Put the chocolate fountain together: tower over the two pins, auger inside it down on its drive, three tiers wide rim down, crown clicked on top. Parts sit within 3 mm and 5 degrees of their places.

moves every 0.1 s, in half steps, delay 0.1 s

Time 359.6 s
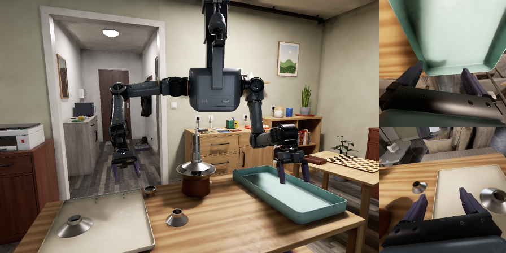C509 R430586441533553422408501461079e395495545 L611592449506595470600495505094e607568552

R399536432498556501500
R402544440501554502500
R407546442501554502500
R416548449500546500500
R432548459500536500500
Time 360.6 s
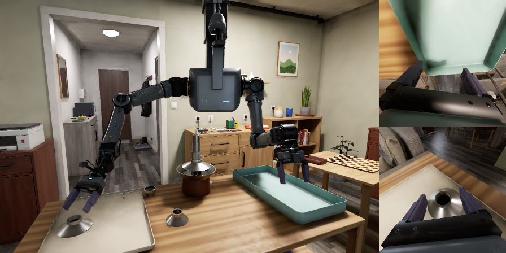C509 R393603418480553417403500523079e406509526 L611592449506595470600495505094e607568552

hold
hold
hold
hold
R500516489500498500500
R501528480e523520470
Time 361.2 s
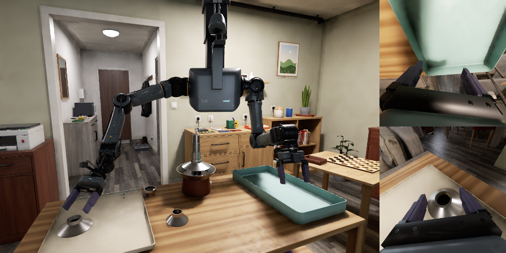C509 R393604418480553417403500524079e406509526 L611592449506595470600495505094e607568552

R501530478
R498522482500500500500
R497516492
hold
hold
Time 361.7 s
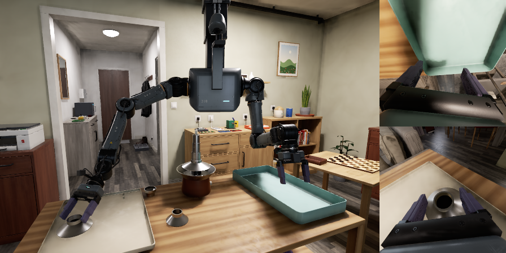C509 R393610413481553417403500523079e412515520 L611592449506595470600495505094e607568552

hold
R500500500500500500460
R500500500500500500460
R500500500500500500460
hold
R500500500500500500466
hold
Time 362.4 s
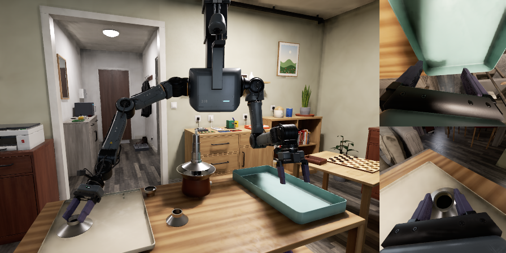C509 R393610413481553417403500523048e412515520 L611592449506595470600495505094e607568552

hold
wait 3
R502476499500498500500
R504448501500492500500
R510420505500476500500
R525400510500460500500
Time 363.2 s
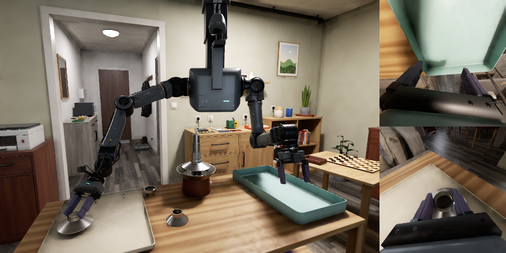C509 R394605414483553417402500521047e408511522 L612592449506595470600495505094e607568552

R544392520500452500500
R562394531500448500500
R576402539500446500500
R584410544499446498500
R590416550499446498500
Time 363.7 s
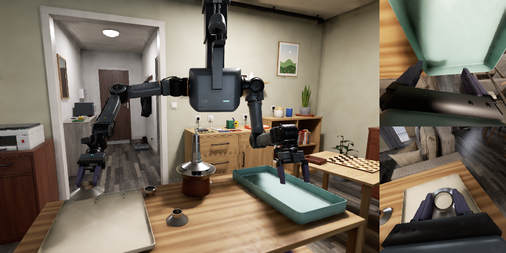C509 R407577421519553418403499477047e397494539 L611592449506595470600495505094e606568552

R594422555502446499500
R599428558502446499500
R600434560500446500500
R601438562499446498500
R602440565499446498500
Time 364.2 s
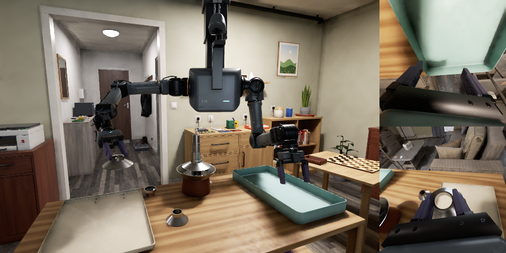C509 R433556436556553437426499433047e394488552 L611592449506595470600495505094e606568552

R602442565500448500500
R602444565502446499500
R603446567502446499500
R603446567500446500500
R602450570500446500500
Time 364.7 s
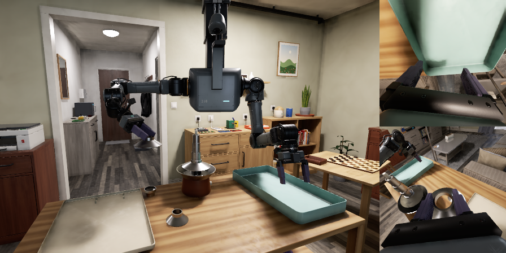C509 R464539457581553475471499404047e394485549 L611592449506595470600495505094e607568552

R600452570502446499500e511482449
R602456572502448499500
R602462572500448500500
R603478573500446500500
R600492572502448499500
